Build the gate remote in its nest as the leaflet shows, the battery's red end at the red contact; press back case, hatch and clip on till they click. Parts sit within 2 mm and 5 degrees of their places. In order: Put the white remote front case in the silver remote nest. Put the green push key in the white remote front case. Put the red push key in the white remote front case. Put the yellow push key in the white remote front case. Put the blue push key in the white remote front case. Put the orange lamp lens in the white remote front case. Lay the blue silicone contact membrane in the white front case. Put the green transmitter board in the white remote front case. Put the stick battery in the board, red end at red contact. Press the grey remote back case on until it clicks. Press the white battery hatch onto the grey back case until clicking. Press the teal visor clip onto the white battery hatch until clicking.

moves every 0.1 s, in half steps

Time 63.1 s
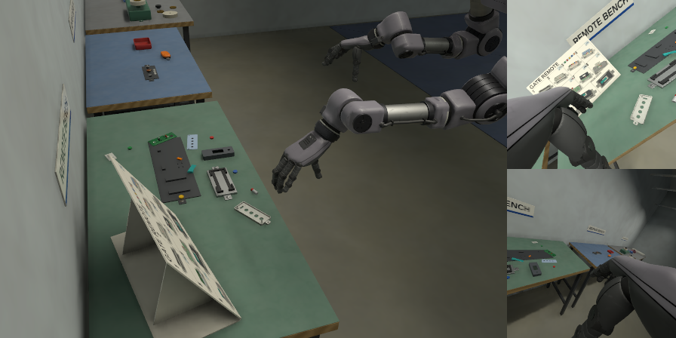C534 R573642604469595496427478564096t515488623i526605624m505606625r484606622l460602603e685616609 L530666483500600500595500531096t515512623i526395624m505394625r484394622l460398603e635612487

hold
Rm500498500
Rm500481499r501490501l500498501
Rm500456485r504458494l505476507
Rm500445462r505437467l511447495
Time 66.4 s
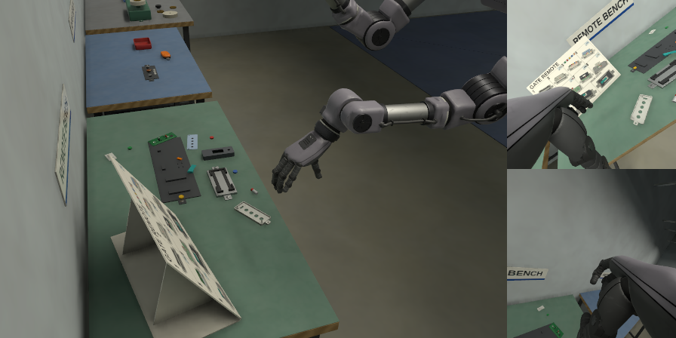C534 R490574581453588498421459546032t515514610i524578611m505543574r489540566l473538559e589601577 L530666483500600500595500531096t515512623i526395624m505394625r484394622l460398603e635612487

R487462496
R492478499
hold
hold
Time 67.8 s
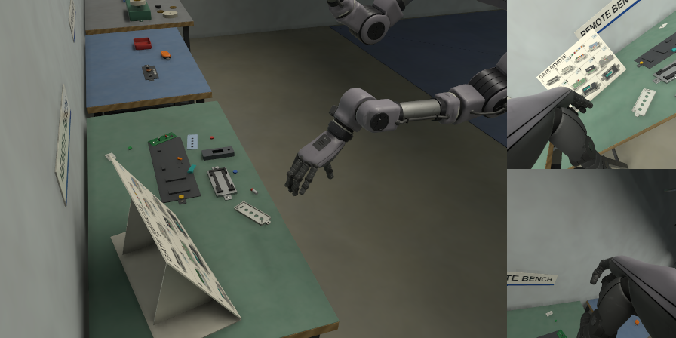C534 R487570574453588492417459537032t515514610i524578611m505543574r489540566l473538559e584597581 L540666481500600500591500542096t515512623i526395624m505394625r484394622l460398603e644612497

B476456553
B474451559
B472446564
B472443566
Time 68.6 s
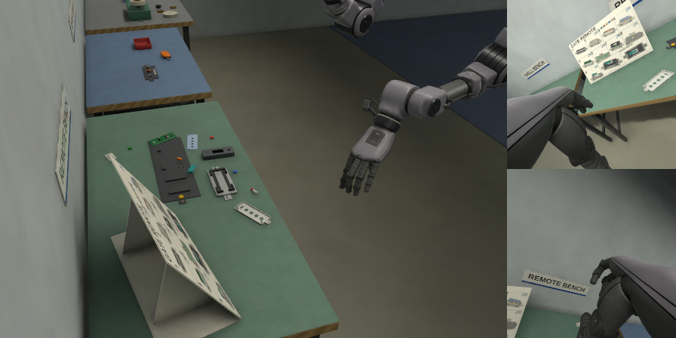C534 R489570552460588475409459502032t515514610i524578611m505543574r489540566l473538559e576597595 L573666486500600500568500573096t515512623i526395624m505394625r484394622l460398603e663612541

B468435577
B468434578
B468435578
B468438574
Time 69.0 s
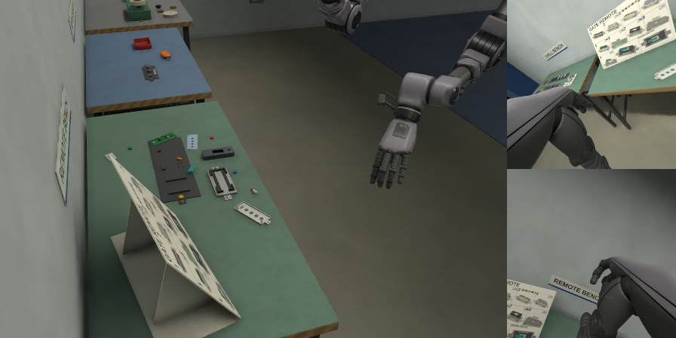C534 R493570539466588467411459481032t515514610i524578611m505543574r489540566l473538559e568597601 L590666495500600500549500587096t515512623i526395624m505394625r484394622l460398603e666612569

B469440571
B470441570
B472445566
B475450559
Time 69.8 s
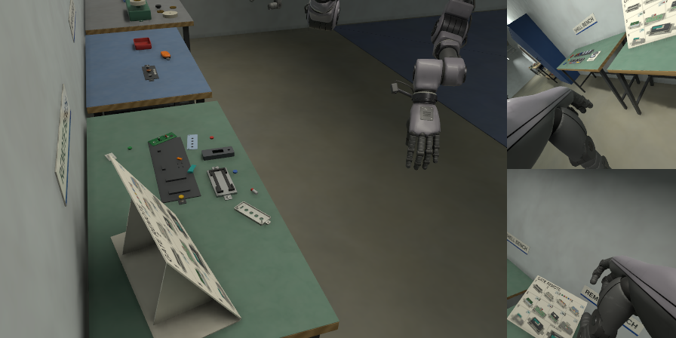C534 R506570524480588457423459451032t515514610i524578611m505543574r489540566l473538559e555597608 L612666516500600500516500599096t515512623i526395624m505394625r484394622l460398603e657612611

B487476529
B490483521
B493489514
B497495507
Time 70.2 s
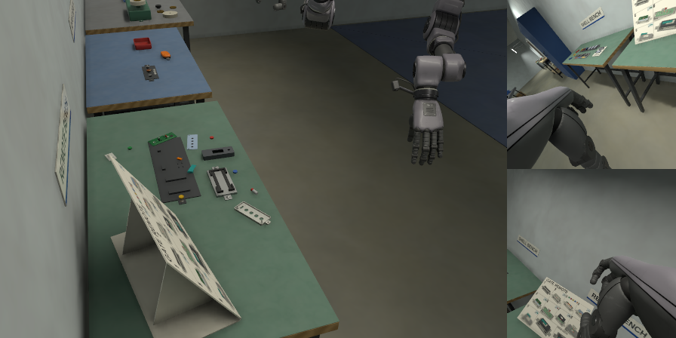C534 R509570521483588455427459446032t515514610i524578611m505543574r489540566l473538559e552597608 L615666521500600500509500600096t515512623i526395624m505394625r484394622l460398603e654612619

hold
hold
hold
hold
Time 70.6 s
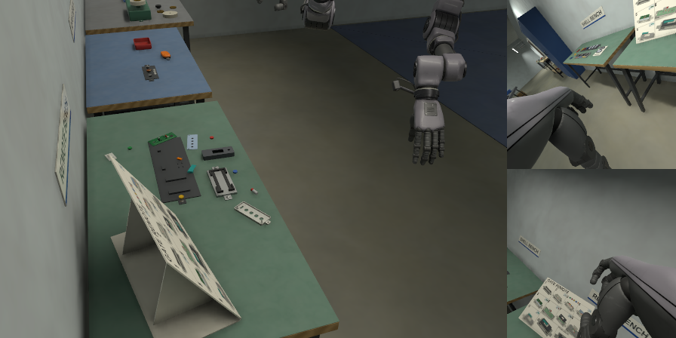C534 R509570521483588455427459445032t515514610i524578611m505543574r489540566l473538559e552597608 L616666520500600500509500600096t515512623i526395624m505394625r484394622l460398603e654612619

R500502500
R500506500e500508500 L500506500e500508500
R500516500e500516500 L500518500e500518500
R500526500e500526500 L500528500e500528500
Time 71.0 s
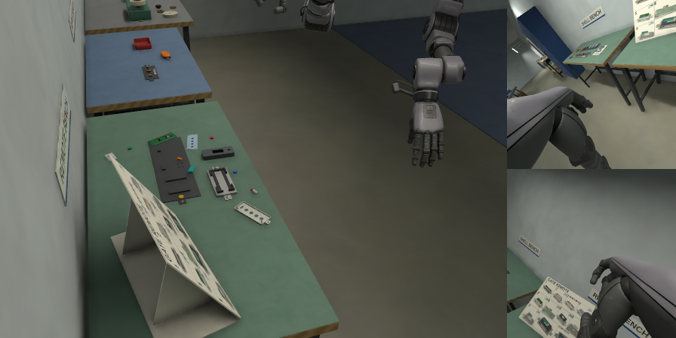C534 R509572521483588455427459445032t515514610i524578611m505543574r489540566l473538559e552599608 L616669521500600500509500600096t515512623i526395624m505394625r484394622l460398603e654613619

R500536500e500536500 L500534500e500536500
R500544500e500542502 L500542500e500542500
R500550500e501546504 L500550500e502542500
R500552500e501548504 L500554500e502542498
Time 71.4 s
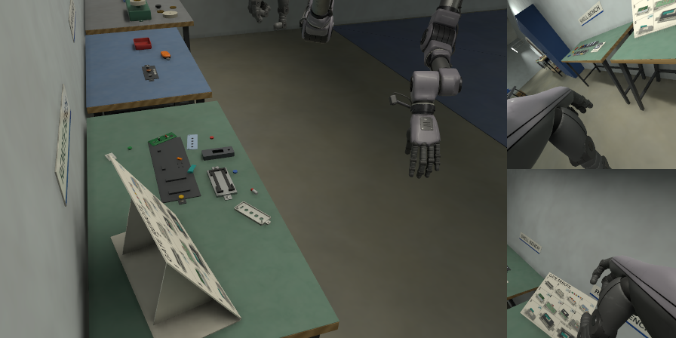C534 R509582521483588455427459445032t515514610i524578611m505543574r489540566l473538559e552608609 L616679521500600500509500600096t515512623i526395624m505394625r484394622l460398603e654622619

R500544500e500544502 L502546500e500542500
R500542500e500542500 L500542500e500544500
R500540500e500540500 L500540500e500542502
R500542500e500542500 L500542500e500542500
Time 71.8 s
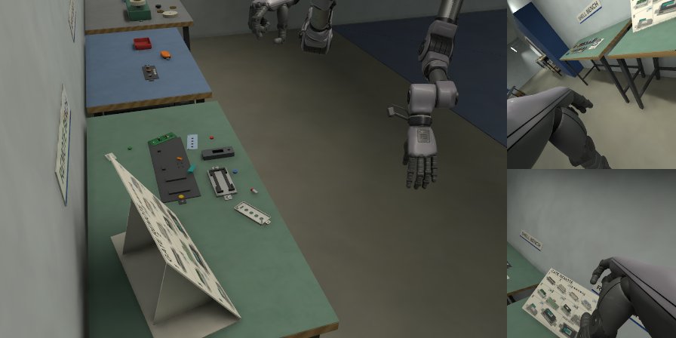C534 R509592521483588455427459445032t515514610i524578611m505543574r489540566l473538559e552617609 L616688520500600500509500600096t515512623i526395624m505394625r484394622l460398603e654631619

R500542500e500542500 L500542500e500542500
R500542500e500542500 L500542500e500544500
R500542500e500542500 L500542500e500542500
R500540500e500540500 L500540500e500542500
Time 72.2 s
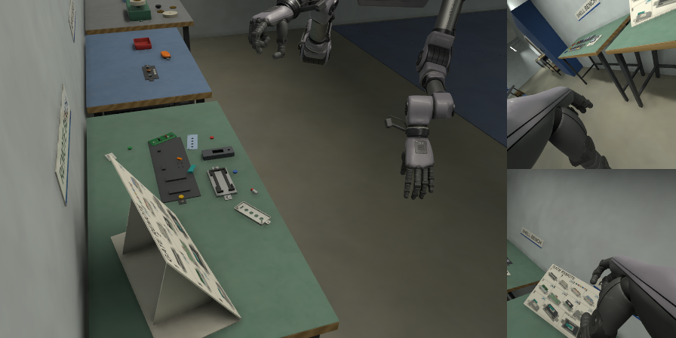C534 R509601521483588455427459445032t515514610i524578611m505543574r489540566l473538559e552627609 L616697521500600500509500600096t515512623i526395624m505394625r484394622l460398603e654640619

R500540500e500540500 L500540500e500540500
R500540500e500540500 L500540500e500542500
R500542500e500542500 L500542500e500542500
R500540500e500540500 L500542500e500542500
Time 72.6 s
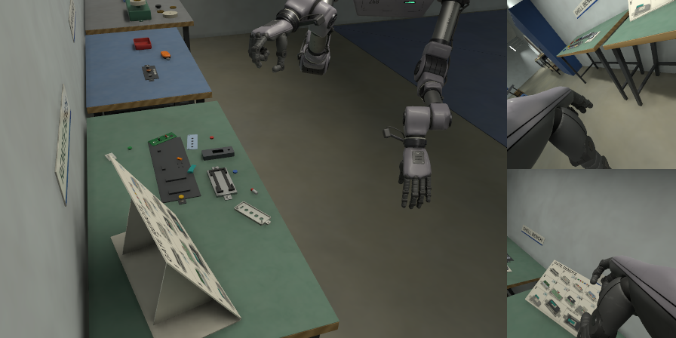C534 R509610521483588455427459445032t515514610i524578611m505543574r489540566l473538559e552635609 L616706521500600500509500600096t515512623i526395624m505394625r484394622l460398603e654649619

R500542500e500542500 L500542500e500542500
R500542500e500542500 L500542500e500542500
R500540500e500540500 L500542500e500542500
R500540500e500542500 L500542500e500542500
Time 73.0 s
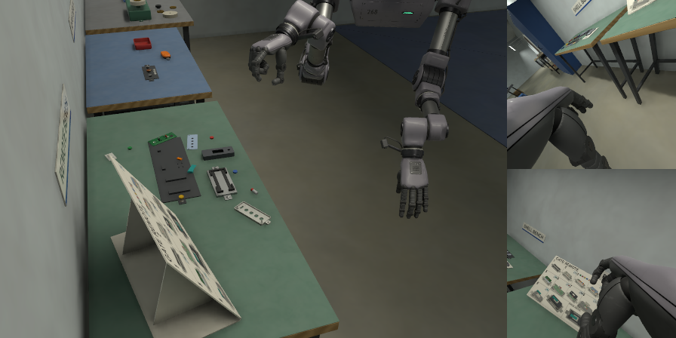C534 R509619521483588455427459445032t515514610i524578611m505543574r489540566l473538559e552644609 L616716520500600500509500600096t515512623i526395624m505394625r484394622l460398603e654658618

R500540500e500540498 L500538500e500542502
R500540500e500540500 L500538500e500542500
R500540500e500542498 L500540500e500544500
R500536500e499538496 L500536500e498544502
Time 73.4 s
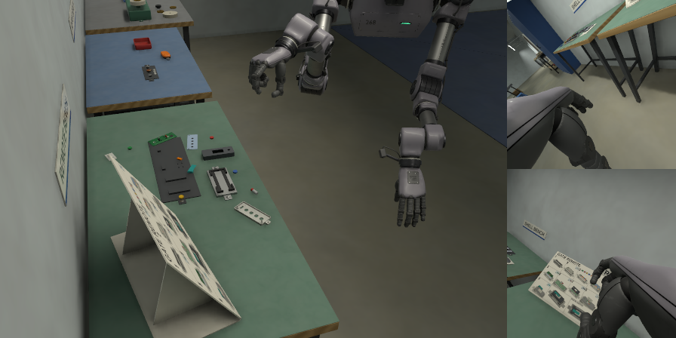C534 R509627521483588455427459445032t515514610i524578611m505543574r489540566l473538559e552653609 L616724521500600500509500600096t515512623i526395624m505394625r484394622l460398603e654667619

R500526500e499530494 L500526500e498538502
R500518500e499520496 L500518500e498524502
hold
hold
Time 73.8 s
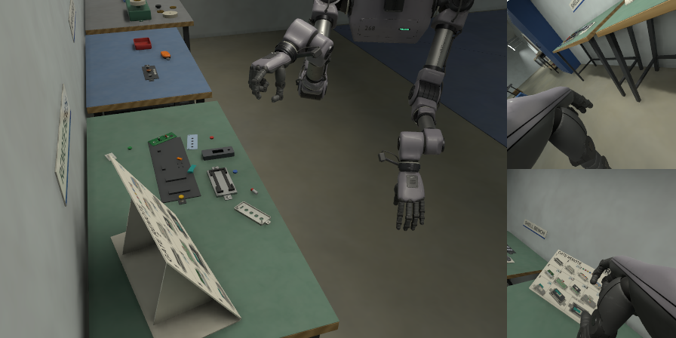C534 R509630521483588455427459445032t515514610i524578611m505543574r489540566l473538559e552658608 L616727521500600500509500600096t515512623i526395624m505394625r484394622l460398603e654672619

hold
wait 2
R500502500
R500506500 L500506500
R500514500e500514500 L500514500e500514500
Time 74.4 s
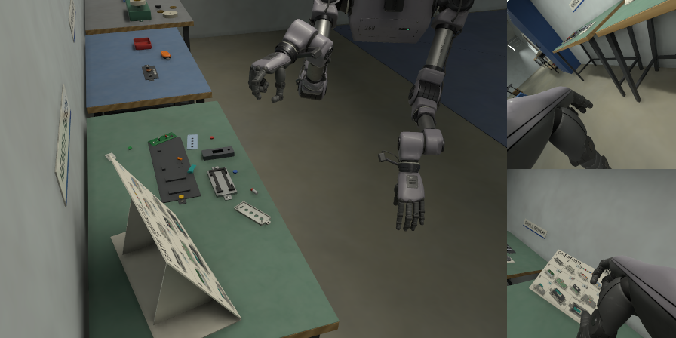C534 R509631521483588455427459445032t515514610i524578611m505543574r489540566l473538559e552658608 L616727521500600500509500600096t515512623i526395624m505394625r484394622l460398603e654672619

R500524500e500526498 L500524500e500528500
R500534500e500534498 L500534500e500536500
R500540500e500540500 L500542500e500540500
R500548500e501546504 L500548500e500542500
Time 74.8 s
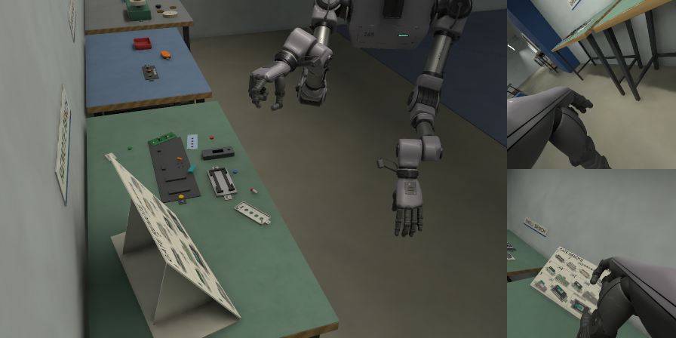C534 R509638521483588455427459445032t515514610i524578611m505543574r489540566l473538559e552665608 L616734520500600500509500600096t515512623i526395624m505394625r484394622l460398603e654679619

R500554500e501548506 L500552500e502542498
R500550500e501546504 L500548500e500542500
R500540500e500542500 L500542500e500542500
R500538500e500542498 L500542500e500542500
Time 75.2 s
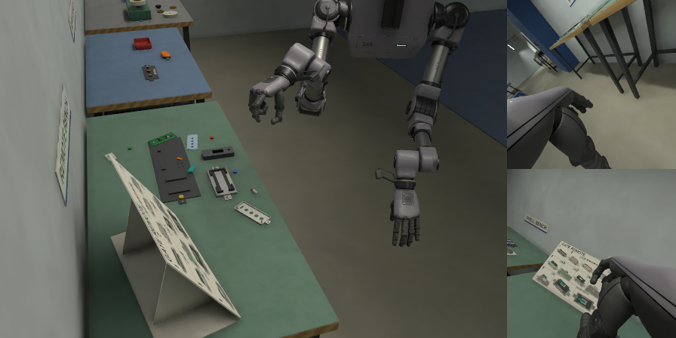C534 R509648521483588455427459445032t515514610i524578611m505543574r489540566l473538559e552675609 L616745520500600500509500600096t515512623i526395624m505394625r484394622l460398603e654688619

R500540500e500542500 L500542500e500542500
R500544500e500544500 L500544500e500542500
R500546500e500544502 L500544500e500542500
R500542500e500542500 L500540500e500542500
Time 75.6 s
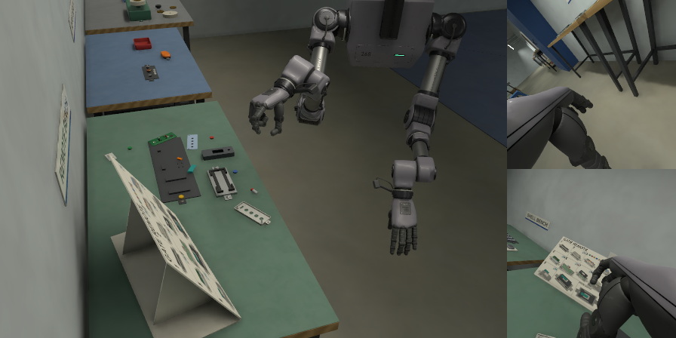C534 R509658521483588455427459445032t515514610i524578611m505543574r489540566l473538559e552684609 L616754520500600500509500600096t515512623i526395624m505394625r484394622l460398603e654697618

R500538500e500538498 L500538500e500542502
R500540500e500540500 L500540500e500542500
R500544500e500542500 L500544500e500542500
R500540500e500540500 L500540500e500542500
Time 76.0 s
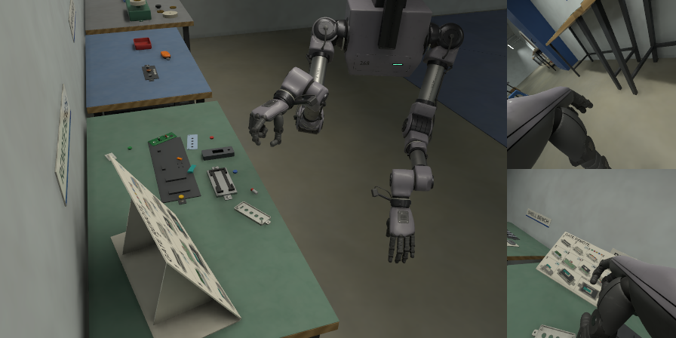C534 R509666521483588455427459445032t515514610i524578611m505543574r489540566l473538559e552693609 L616763520500600500509500600096t515512623i526395624m505394625r484394622l460398603e654706619

R500540500e500542500 L500542500e500542500
R500540500e500540500 L500540500e500542500
R500542500e500540500 L500540500e500542500
R500544500e500542500 L500542500e500542500
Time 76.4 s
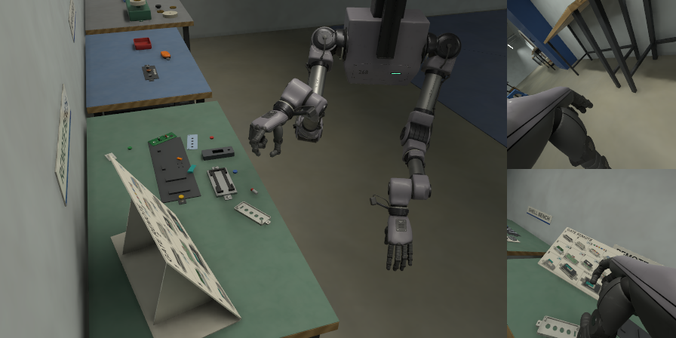C534 R509675521483588455427459445032t515514610i524578611m505543574r489540566l473538559e552702609 L616772520500600500509500600096t515512623i526395624m505394625r484394622l460398603e654715619

R500542500e500542500 L500544500e500542500
R500540500e500540500 L500540500e500542500
R500542500e500542500 L500542500e500542500
R500542500e500542500 L500542500e500542500
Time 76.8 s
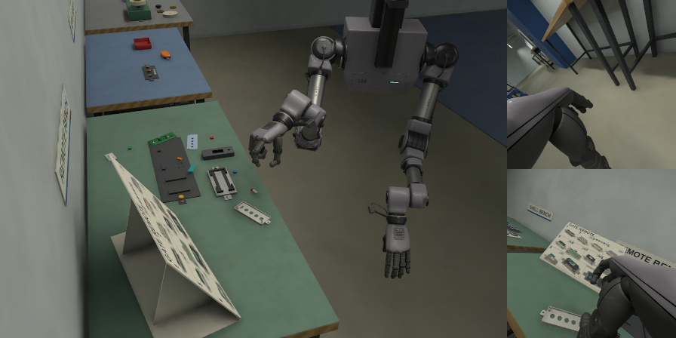C534 R509684521483588455427459445032t515514610i524578611m505543574r489540566l473538559e552711609 L616781520500600500509500600096t515512623i526395624m505394625r484394622l460398603e654724619

R500536500e500538498 L500536500e500542500
R500528500e499534494 L500528500e498542502
R500518500e499522494 L500518500e498530502
L500510500
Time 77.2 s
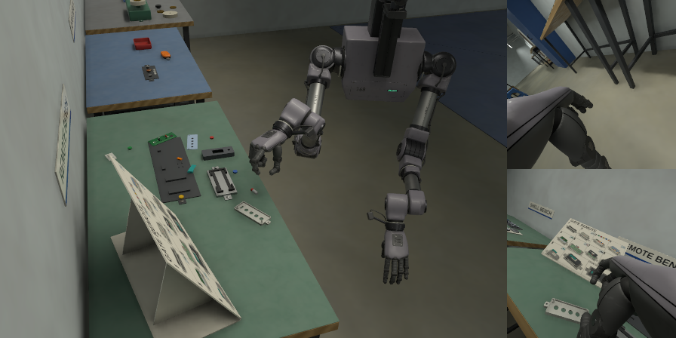C534 R509690521483588455427459445032t515514610i524578611m505543574r489540566l473538559e552718608 L616787521500600500509500600096t515512623i526395624m505394625r484394622l460398603e654733619

hold
hold
hold
hold
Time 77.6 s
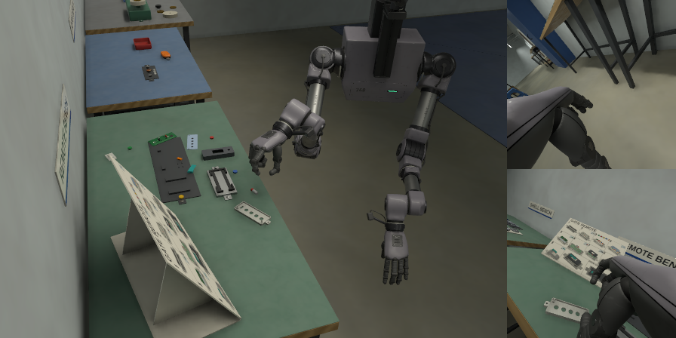C534 R509691521483588455427459445032t515514610i524578611m505543574r489540566l473538559e552718608 L616787521500600500509500600096t515512623i526395624m505394625r484394622l460398603e654733619

R492504487510500496500
R481508473521500492500
R471518458531502489500
R468532451536502486500
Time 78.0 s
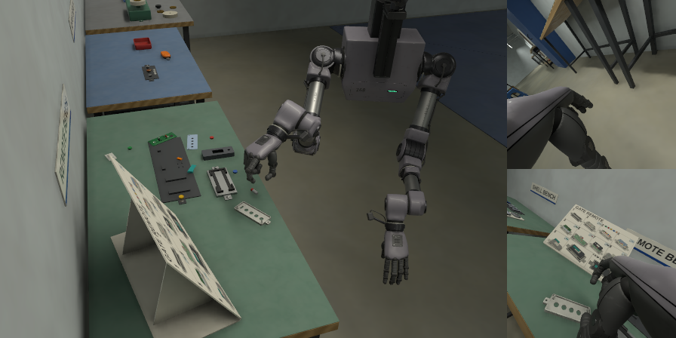C534 R505694515489595471425473440032t515514610i524578611m505543574r489540566l473538559e549710603 L616787521500600500509500600096t515512623i526395624m505394625r484394622l460398603e654733619

R470548454536500486500
R476558465535500488500
R484560476529502489500
R491552485521502492500
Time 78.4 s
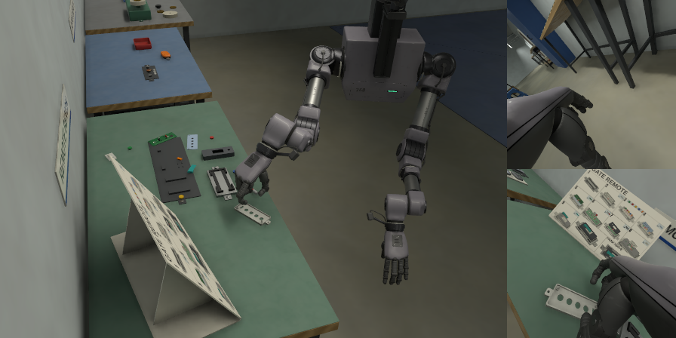C534 R501706509498600494423495437032t515514610i524578611m505543574r489540566l473538559e547697595 L616787521500600500509500600096t515512623i526395624m505394625r484394622l460398603e654733619

R494542491513500494500
R497530494508500497500
R500514498
hold
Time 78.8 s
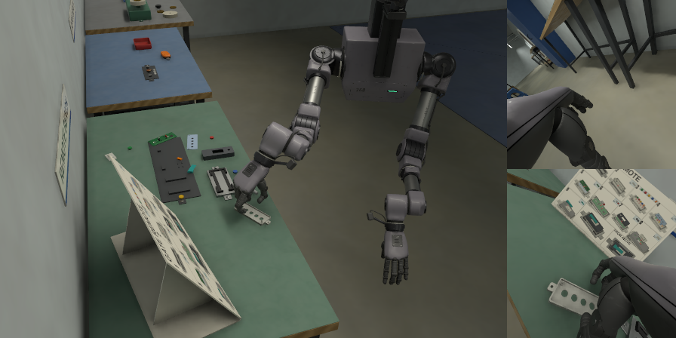C534 R501711508500600500423500437032t515514610i524578611m505543574r489540566l473538559e547693594 L616787521500600500509500600096t515512623i526395624m505394625r484394622l460398603e654733619

R500502500
hold
hold
hold
R500508498500498500500
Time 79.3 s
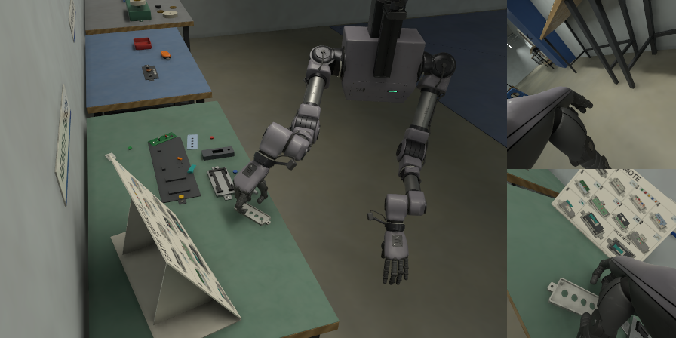C534 R500711508500600499423500437032t515514610i524578611m505543574r489540566l473538559e547694594 L616787521500600500509500600096t515512623i526395624m505394625r484394622l460398603e654733619

R501516496
R502520498
R500518500
R500516500
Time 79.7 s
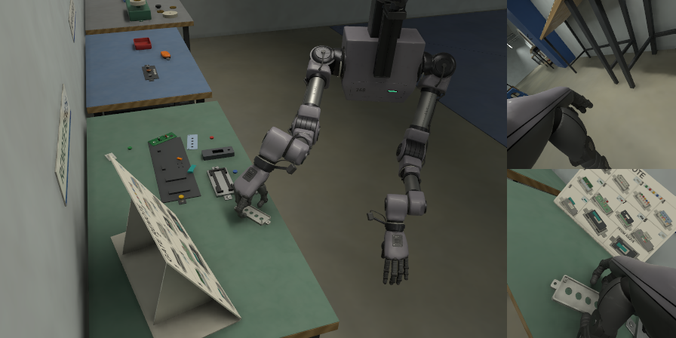C534 R501715508500600500423500436032t515514610i524578611m505543574r489540566l473538559e547695595 L616787521500600500509500600096t515512623i526395624m505394625r484394622l460398603e654733619

R500514500
R500510500
R500506500
hold
R500502500
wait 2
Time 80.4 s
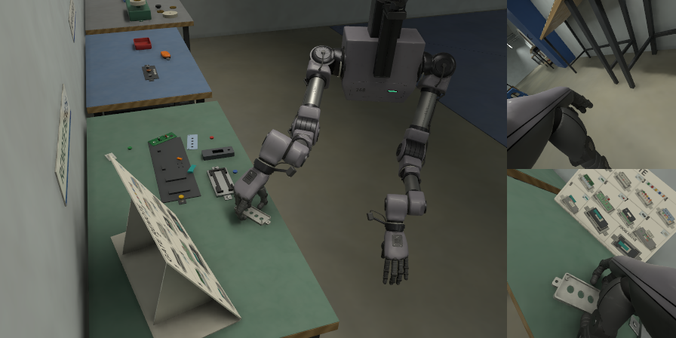C534 R501717507500600499423500436032t515514610i524578611m505543574r489540566l473538559e547696595 L616787521500600500509500600096t515512623i526395624m505394625r484394622l460398603e654733619

Rt500503498i500497498
Rt500505498i499495498
hold
Rt500504500i499495500
Ri500499500
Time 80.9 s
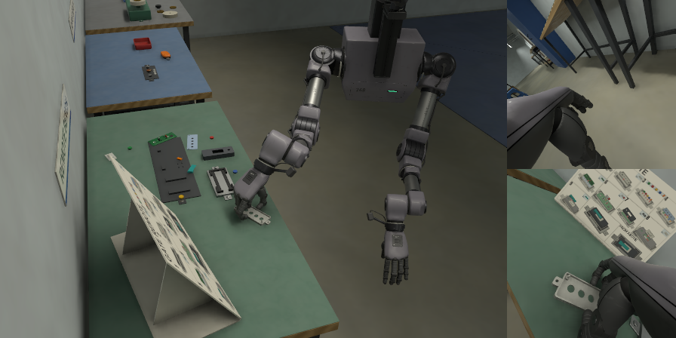C534 R501717507500600500423500436025t515518609i523574610m505543574r489540566l473538559e547696595 L616787521500600500509500600096t515512623i526395624m505394625r484394622l460398603e654733619

Rt501503499i500498499m500500499r500500499l500500499
Rt501505499i500497499m500500497r500500497l500500497
hold
R500496500i500495499m500500497r500500497
R500490500m500500497r500500497l500500498
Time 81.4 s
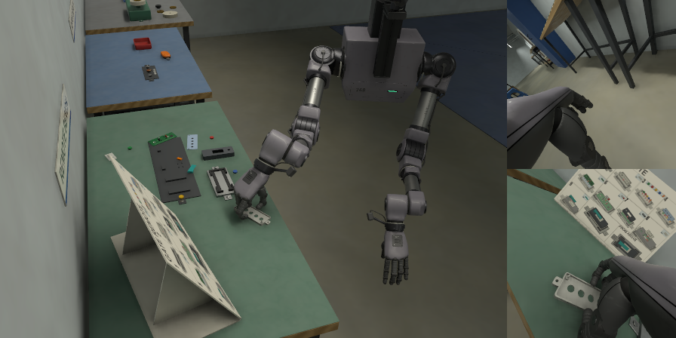C534 R501716508500600500423500436024t516520608i523573610m505544571r489540563l473538557e547696595 L616787521500600500509500600096t515512623i526395624m505394625r484394622l460398603e654733619

R500484500t500504499m500500497l500500498
R500482500t500505499m500500497r500500497l500500498
R500480500m500500497l500501498
R500478500
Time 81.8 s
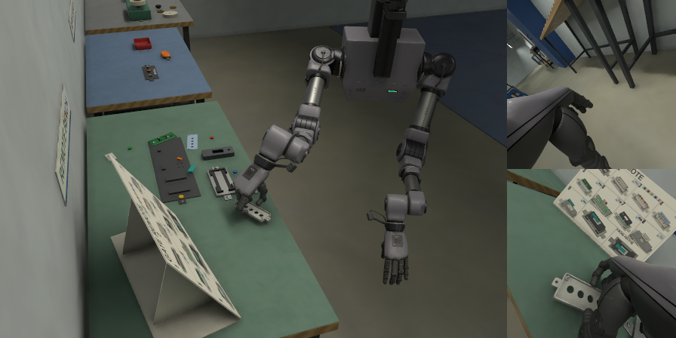C534 R501712508500600499423500436023t515520609i523573610m505544567r489540559l473538554e547694594 L616787521500600500509500600096t515512623i526395624m505394625r484394622l460398603e654733619

R500482500502500500500m500500497r500501498l500501498
hold
hold
Rm500501499r500502499l500501499 L500500500
hold
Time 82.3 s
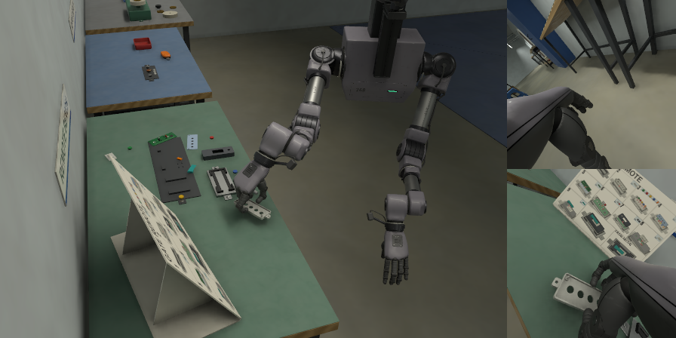C534 R501711508500600500423500436023t515520609i523573610m505544564r488542557l472539552e547693594 L616787521500600500509500600096t515512623i526395624m505394625r484394622l460398603e654733619

R497494505496502503500
R492484513492506503500
R486478527483510507500
R480476538470514513500
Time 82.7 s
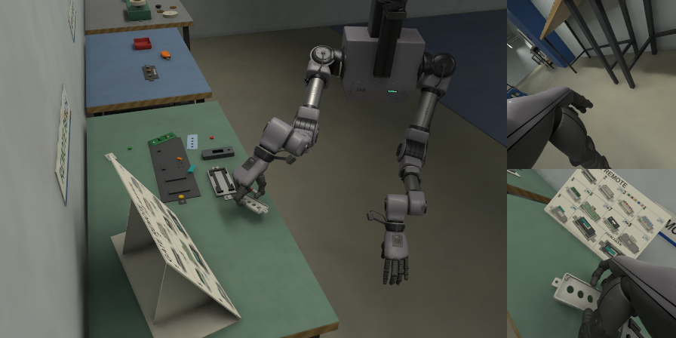C534 R498707511496599491420491441024t515520609i523573610m505545564r488543557l472540552e546698596 L616787520500600500509500600096t515512623i526395624m505394625r484394622l460398603e654733619

R474482551459520519500
R467486568448524519500
R457490582455526511500
R443494595473530498500
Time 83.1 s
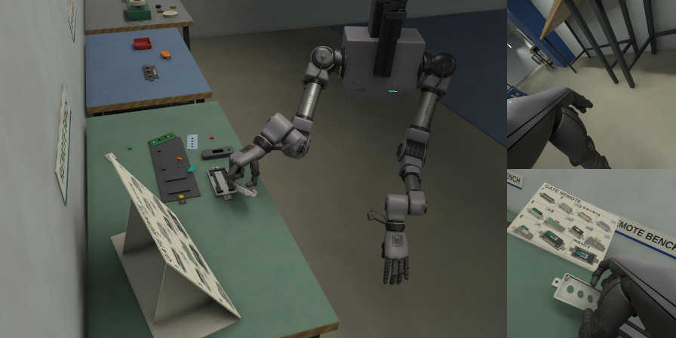C534 R490704525482591462413467463023t515520609i523573610m505545564r488543557l472540552e541718611 L616787521500600500509500600096t515512623i526395624m505394625r484394622l460398603e654733619

R440498589499532484500
R445504572524528474500
R454510554538524469500
R466514538540520471500
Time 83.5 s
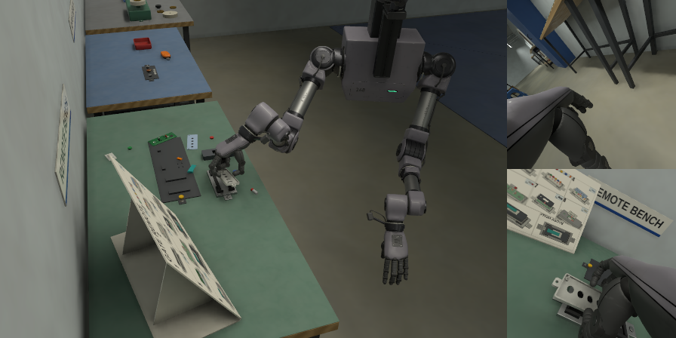C534 R480706540493598481403489477023t515520609i523573610m505545564r488543557l472540552e530715615 L616787520500600500509500600096t515512623i526395624m505394625r484394622l460398603e654733619

R474514529535516476500
R482516523529514481500
R485518519520510487500
R488518514511506494500
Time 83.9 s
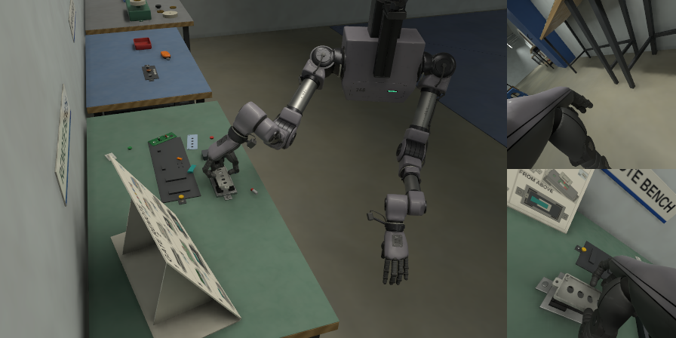C534 R476710545505600499401505485022t515521608i523572609m505545564r488543557l472540552e527707610 L616787520500600500509500600096t515512623i526395624m505394625r484394622l460398603e654733619

R493514509506504499500
R499508504t501503499i500497499
Rt500502500i500498500
R500500500t500499501i500499501m500499510r500497509l501498508
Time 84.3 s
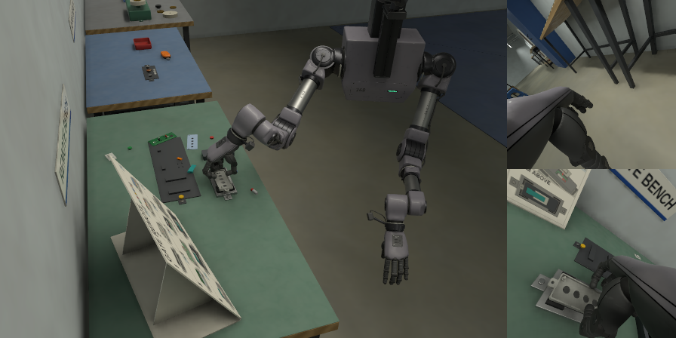C534 R476711546505600501401505486015t516526607i523568608m505545564r488543557l472540552e527707611 L616787520500600500509500600096t515512623i526395624m505394625r484394622l460398603e654733619

Rt500501501i500497501
Rt500503501i500496501
Rt500504500i500496500
Rt500504500i500495500m500500501
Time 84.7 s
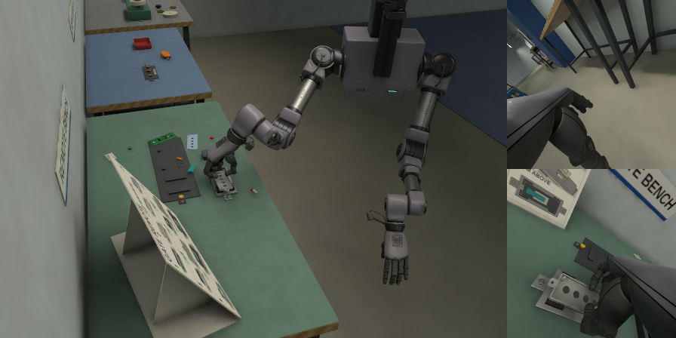C534 R476711547505600501401505486010t516528608i522564609m505544574r489540566l473538560e527707611 L616787521500600500509500600096t515512623i526395624m505394625r484394622l460398603e654733619

Ri500495500
Rt500502500i500495500
Rt500502500i500495500
Rt500503500i500495500
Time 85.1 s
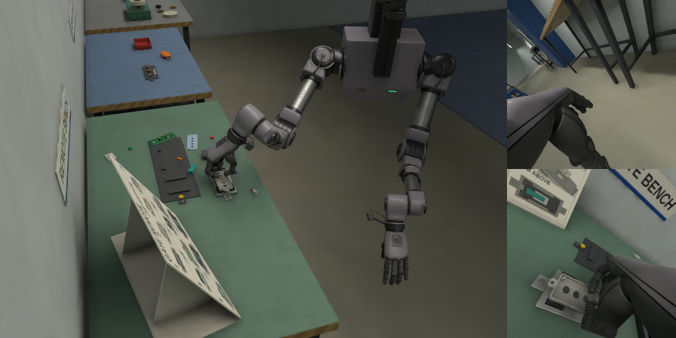C534 R476711547505600501401505486004t516531609i522557609m505543574r489540566l473538560e527707611 L616787520500600500509500600096t515512623i526395624m505394625r484394622l460398603e654733619

Rt500504500i500495500
Rt500504500i500495500
Rt500504500i500495500
Rt500504500
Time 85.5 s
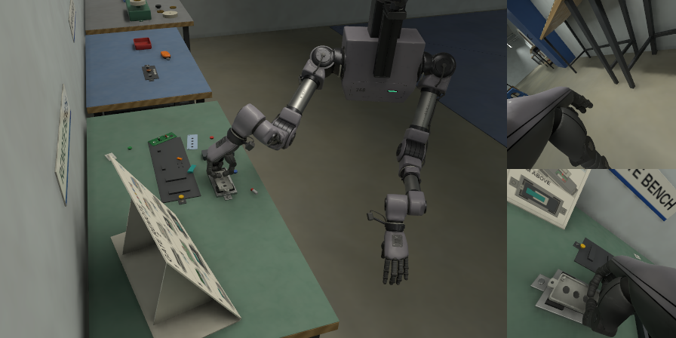C534 R476711547505600501401505486000t516536609i521551610m505543574r489540566l473538560e527707611 L616787520500600500509500600096t515512623i526395624m505394625r484394622l460398603e654733619

Rt500504500
R498498502502500500500t500505500
Rt500505500
Rt500502500
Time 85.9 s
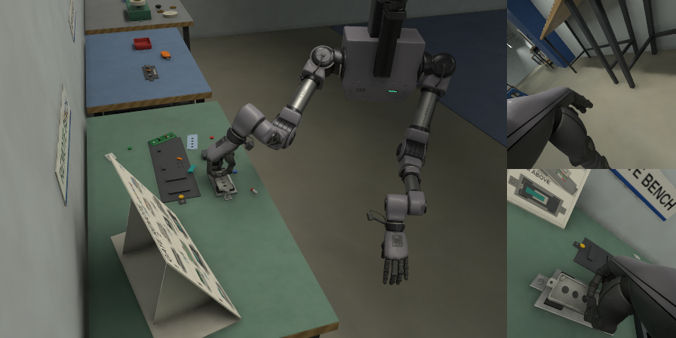C534 R475711547505600502401505486000t516540609i521551610m505543574r489540566l473538560e527707610 L616787520500600500509500600096t515512623i526395624m505394625r484394622l460398603e654733619

Rt500502498i500497498m500500499l500500499
Rt500498499i500501499
Rt499487502i501514502
Rt500478503i502526503m500500501l500500501
Rt500478502i502525502l500500501
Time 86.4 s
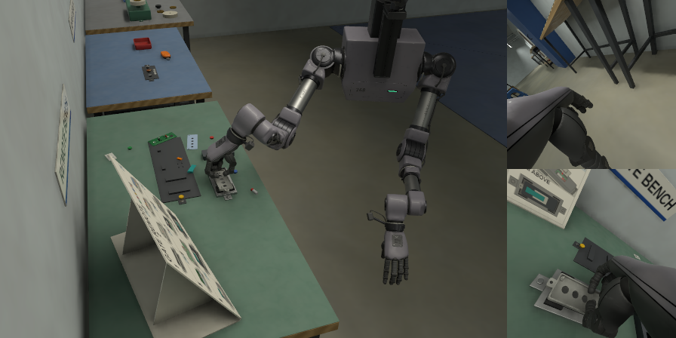C534 R475711547505600502401505486010t515529611i522564612m505543574r489540566l473538559e527707610 L616787520500600500509500600096t515512623i526395624m505394625r484394622l460398603e654733619

Rt500485500
hold
hold
hold
